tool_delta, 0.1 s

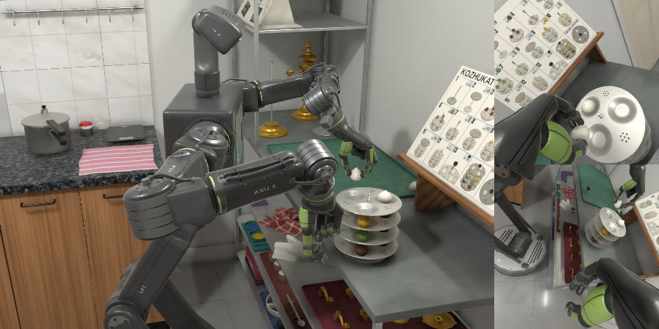R 121 578 974, -9 97 -21, 33 23 91, 18, tips 15 31 124, 23 63 126, 6 63 125, -10 40 66, -21 39 60. L 287 576 1371, 2 100 1, -99 2 11, 22, tips 14 -28 124, 23 -63 125, 6 -66 125, -10 -43 56, -22 -42 51. Base. Camera 800, 0 37 93, 100 1 0

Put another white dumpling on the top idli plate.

R500501500500500500499t500501500m500500500r500500500l500500500 L506502500500500502485t502489498i499507498m500505498r500500500l500500500 B500500500
